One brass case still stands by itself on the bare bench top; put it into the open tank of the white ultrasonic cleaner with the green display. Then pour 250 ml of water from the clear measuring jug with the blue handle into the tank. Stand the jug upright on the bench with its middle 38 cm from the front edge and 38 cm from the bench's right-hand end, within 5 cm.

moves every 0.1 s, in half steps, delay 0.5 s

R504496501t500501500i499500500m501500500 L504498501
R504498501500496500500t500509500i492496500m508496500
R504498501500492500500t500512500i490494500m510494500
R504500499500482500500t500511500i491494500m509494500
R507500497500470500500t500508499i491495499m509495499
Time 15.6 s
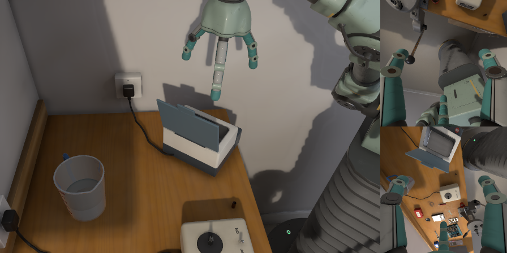C544 R520592391500600500580500440142t500418647i571541647m429541647e585558379 L608592332500600500420500560142t500582647i571459647m429459647e671557314

R507502495500456500500t500506500i491495500m509495500
R509502494500442502500t500505500i491495500m509495500
R507504493500432502500t500506500i490494500m510494500
R508506491500424500500t500507500i490494500m510494500
R508506491500420500500t500508500i490494500m510494500
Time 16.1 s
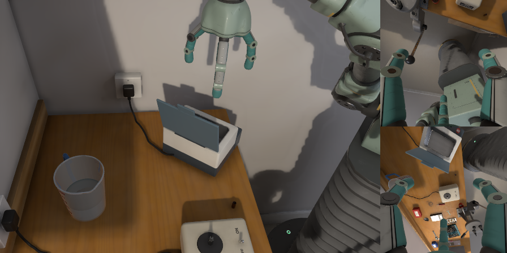C544 R520592391501600500584500445122t500431647i560534647m440534647e585558379 L608592332501600500420500560142t500582647i571459647m429459647e671557314

R510506492500418500500t500508500i490494500m510494500
R510506492500418502500t500508500i490494500m510494500
R510506492500418500500t500508500i490494500m510494500
R508506491500418500500t500508500i489494500m511494500
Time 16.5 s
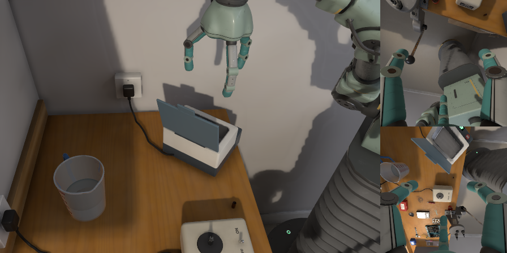C544 R521593389500600500598500478099t500439647i548528647m452528647e588555381 L608592332500600500420500560142t500582647i571459647m429459647e671557314

R508506491500418500500t500511500i489494500m511494500
R510510490500422500500t500512500i490494500m510494500
R514514490500426502500t500512500i495497500m505497500
R519524487500436502500t500512500i496498500m504498500e516496499
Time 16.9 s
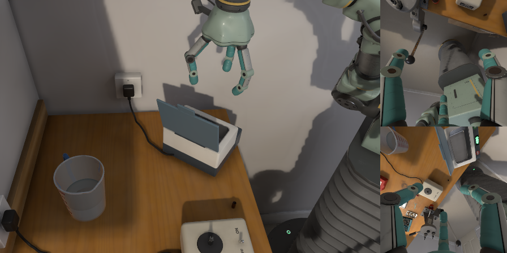C544 R522595388500600500596500529075t500449647i536521647m464521647e591551385 L608592332501600500420500560142t500582647i571459647m429459647e671557314

R525536484500448500500t500506499i498499499m502499499e521502483
R534552480500462500500t500508497i487493495m513493495
R541566477500476500500t500504500i499499500m501499500
R545578473500486500500i502501501m498501501
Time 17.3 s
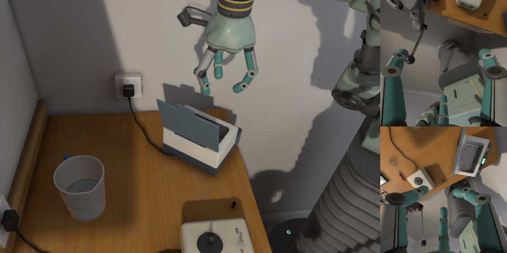C544 R523597386500600500570499571047t500462647i524514647m476514647e593548389 L608592332500600500420500560142t500582647i571459647m429459647e671557314

R550586472t500502501
R550590472
R549592476t500501500e530514469
R544594481e519506487
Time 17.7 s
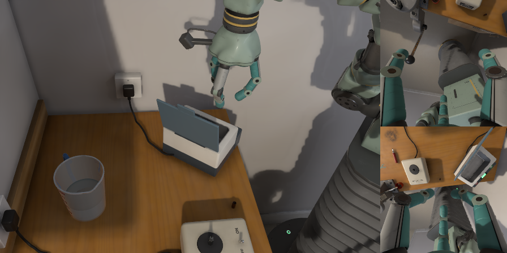C544 R527605383500600500545500589029t500473645i517510645m483510645e599548385 L608592332501600500420500560142t500582647i571459647m429459647e671557314

R539598487e505502495
R530600493e494512487
R523602498e482520476
R516604503
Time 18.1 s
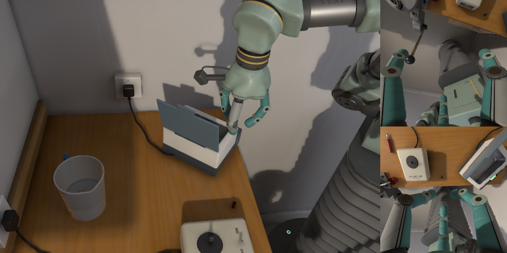C544 R535620378500600500541499591034t500475646i521512647m479512647e606552377 L608592332501600500420500560142t500582647i571459647m429459647e671557314

R511606508
R508602510
R508598512
R506590509
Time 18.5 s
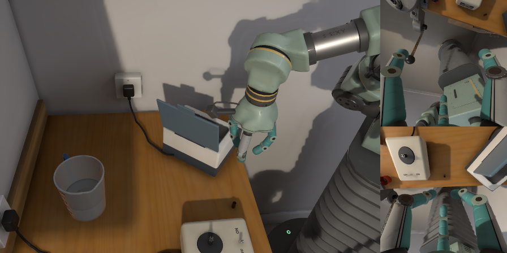C544 R541638375500600500541500591034t500475646i522512647m479512647e606553376 L608592332500600500420500560142t500582647i571459647m429459647e671557314

R505582509
R505572505
R504562503
R504550501
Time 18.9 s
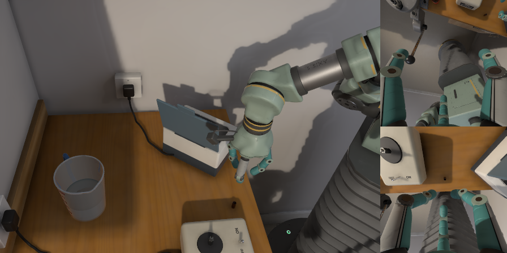C544 R543658376501600500541499591034t500475646i522512647m479512647e599558371 L608593332500600500420500560142t500582647i571459647m429459647e671557314

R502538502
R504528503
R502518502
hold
